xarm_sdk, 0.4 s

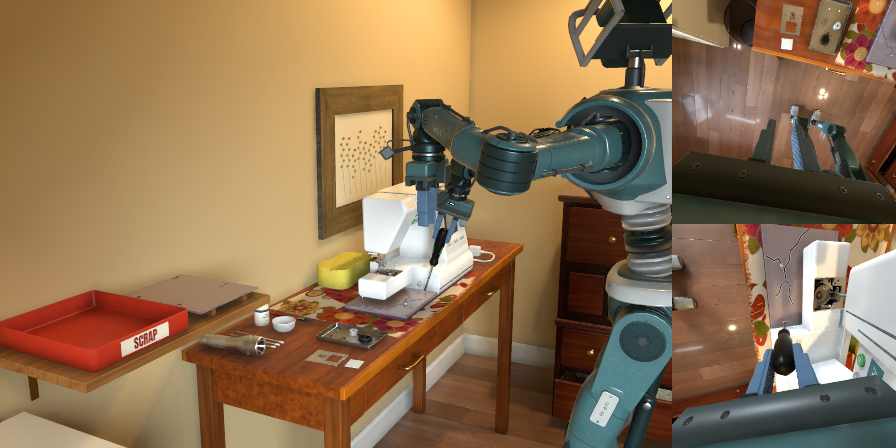R 509 -138 948, 30 -3 -95, 94 19 29, 25. L 357 328 1098, 0 0 -100, -1 -100 0, 23. Base. Camera -177 1588 1382, 50 -84 -21, -86 -51 -2
right.set_servo_cartesian([509.2, -137.6, 947.7, 163.3, 4.8, 100.1])
right.set_gripper_position(195)
left.set_servo_cartesian([356.9, 328.5, 1097.9, -179.9, -0.1, -0.4])
left.set_gripper_position(180)
base.move(0.0, 0.0, 0.0)

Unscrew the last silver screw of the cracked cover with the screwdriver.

right.set_servo_cartesian([510.4, -137.6, 943.7, 162.8, 3.1, 94.6])
right.set_gripper_position(2)
left.set_servo_cartesian([356.6, 328.3, 1098.0, -179.9, -0.1, -0.4])
base.move(0.0, -0.1, 0.0)
